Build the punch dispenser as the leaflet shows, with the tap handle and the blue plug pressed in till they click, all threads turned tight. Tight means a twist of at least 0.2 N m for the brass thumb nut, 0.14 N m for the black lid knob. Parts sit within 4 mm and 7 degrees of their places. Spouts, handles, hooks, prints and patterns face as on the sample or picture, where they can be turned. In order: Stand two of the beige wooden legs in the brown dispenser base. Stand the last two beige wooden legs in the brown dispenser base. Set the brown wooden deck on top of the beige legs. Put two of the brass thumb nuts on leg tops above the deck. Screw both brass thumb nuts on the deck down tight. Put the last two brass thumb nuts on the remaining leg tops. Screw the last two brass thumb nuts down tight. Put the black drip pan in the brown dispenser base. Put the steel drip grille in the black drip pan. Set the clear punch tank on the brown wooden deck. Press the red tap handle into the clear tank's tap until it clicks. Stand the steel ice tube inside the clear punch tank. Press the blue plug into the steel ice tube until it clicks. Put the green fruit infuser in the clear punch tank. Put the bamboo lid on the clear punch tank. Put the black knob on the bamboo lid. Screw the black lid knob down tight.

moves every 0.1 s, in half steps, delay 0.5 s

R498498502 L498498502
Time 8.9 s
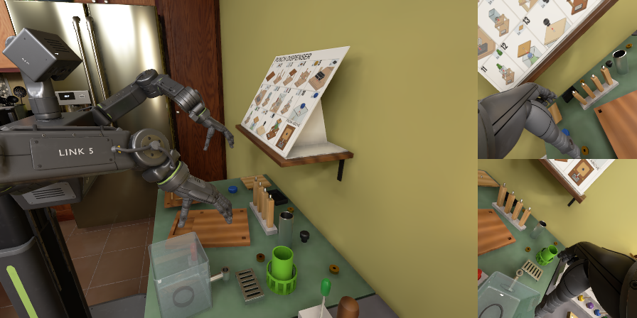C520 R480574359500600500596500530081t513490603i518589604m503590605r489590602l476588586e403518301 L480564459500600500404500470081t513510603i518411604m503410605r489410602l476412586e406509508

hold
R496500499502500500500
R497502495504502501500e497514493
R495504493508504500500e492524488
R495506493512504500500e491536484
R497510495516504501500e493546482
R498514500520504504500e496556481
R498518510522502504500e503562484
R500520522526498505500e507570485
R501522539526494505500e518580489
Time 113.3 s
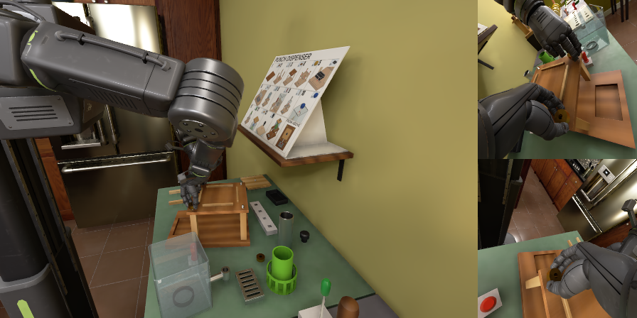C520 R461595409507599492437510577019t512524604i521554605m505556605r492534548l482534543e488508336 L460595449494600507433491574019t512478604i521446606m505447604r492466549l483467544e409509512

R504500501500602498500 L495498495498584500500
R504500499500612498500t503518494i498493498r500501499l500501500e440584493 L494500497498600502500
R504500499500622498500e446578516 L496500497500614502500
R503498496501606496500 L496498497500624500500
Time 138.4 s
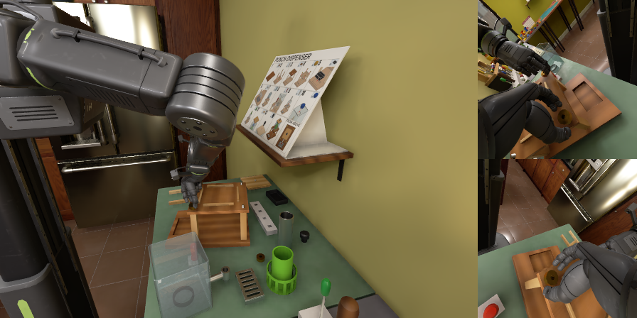C520 R462593409506599492438510578038t513514604i520565605m505564605r492534555l482533548e488507334 L460593450498599510483489598038t512486604i520436605m505435605r492465553l482466548e419501509

R498500498500366500500e486494597 L503498505501376496500
R498500498498368500500e483478601 L504498503501372496500
R501498496498400500500e486470583 L502496500501372496500e504568468
R501498496498442500500 L500496500503380496500
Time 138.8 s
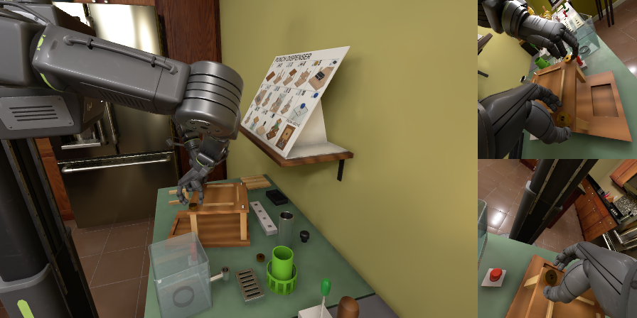C520 R462592409509600499401509513038t513514604i520565605m505564605r492534555l483533550e488509344 L459593449492599507432490573038t512486604i520436605m505435605r492466555l481466549e409507513

L500498498503412496500
R501500496500492498500 L499498496502450498500
hold
L496500497
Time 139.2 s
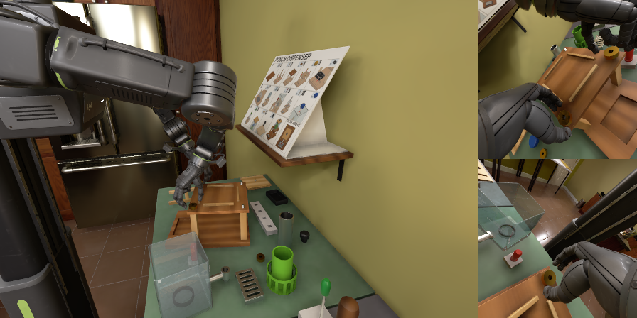C520 R461592409507600506419509442038t513514604i520565605m505564605r492534555l483533550e486508359 L460593449490599501401490512038t512486604i520436605m505435605r492466555l482467550e401519511

hold
hold
R498514498t500504500i500496500m500496500 L496514497t500496500i500505500m500504500
R499526496t500509500i500491500m500490500 L495528495t500490500i500510500m500510500
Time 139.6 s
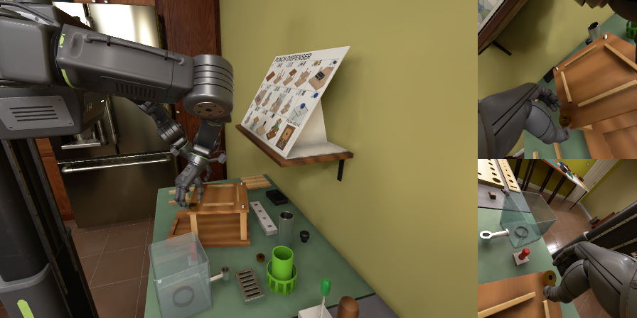C520 R462592409506600506430509429038t513514604i520565605m505564605r492534555l483533550e486505366 L460592449492600497406491466038t512486604i520436605m505435605r492466555l482467550e403528506

R499524496t500511500i500489500m500489500 Lt500489500i500512500m500512500
R498512498500502500500t500502500i500499500m500499500 Lt501497500i500502500m500501500
Rt500506499i500499500m500499499r500500499l500500499 L496502497500502500500t501492499i499503499m500502499r500500498l500500499
R498500498500508500500t501513496i499497498m500496497r500500497l500500498 L496500497500504500500t502485495i499506497m500504497l500500498
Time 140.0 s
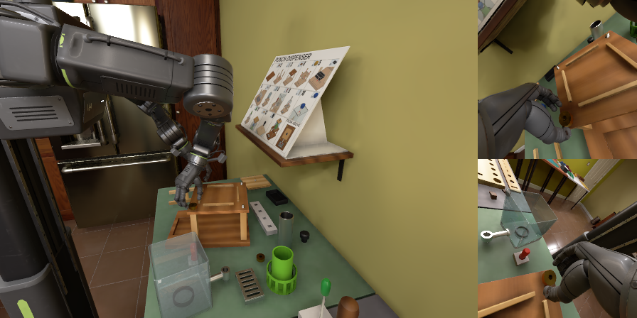C520 R462592409506600506430509429038t513514604i520565605m505564605r492534555l483533550e485505366 L460593449492600497407491465038t512486604i520436605m505435605r492466555l482467550e403528505

R496498497500544500500t501514496i499494498m500494497e506502477 L498500498500522500500t502483494i499509497m500508497r500500497l501500498e502482511
R496498497500584500500t500506499i500498500m500497499l500500498 L498498498500544500500t502483494i499511497m500509497l501500498
R496498499500614500500t501507499i500498500m500496499r500500498l500500498e514522415 L501498496500574500500t501484495r500500498l501500498
R496498499500626500500t501508498r500500498 L499498496500598500500r500500498l500500498
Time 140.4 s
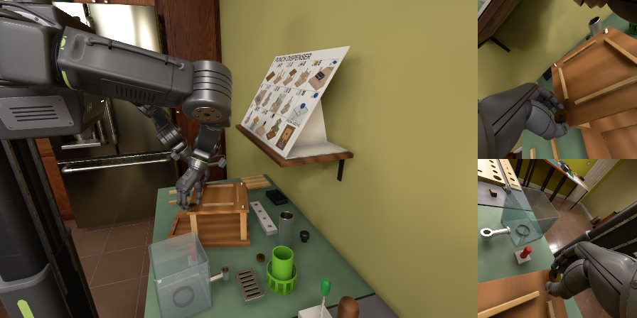C520 R462596409506600506430509429024t513521604i520557605m505557605r492534555l483533550e485508366 L460596449492600497407491465023t512479604i520443606m505443605r492466555l482467550e403530505

R498500500500632500500t501510497i499496499m500494498r500500498l500500498 L499498496500608500500m500507498r500500498l500500498
R498500500502632500500t502512496i499495498m500493497r500500498e509502408 L498498498498606500500
R500498500502626500500t502514496i499494498m500492497r500500498l500501498 L498498498498596500500r500500498l500500498
R500498500502618500500t502513496r500500498 L498498498498584500500e543440510
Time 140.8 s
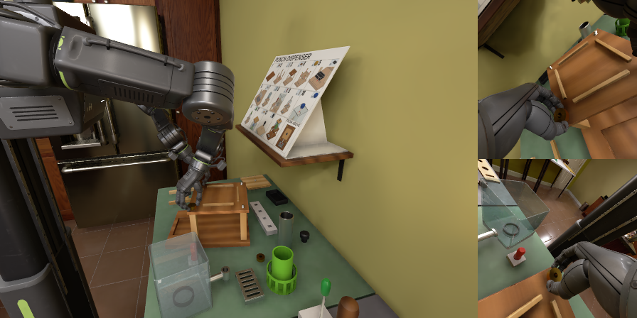C520 R461596409508600504413509452020t513524604i520556605m505557605r492534553l482533548e486508363 L459596449491600499402491480019t513475603i520443605m505445604r492466552l483467547e402528506

R500498500502608500500t502516495i499492498m500490497l500501498 L498498498498574500500
R498498500502600500500r500501498e504482460 L498498498500568500500r499499498l500499499
R498498500502596500500e493508450 L500498498500562500500e563448492
R496498499502594502500 L500498500500558500500e557452488
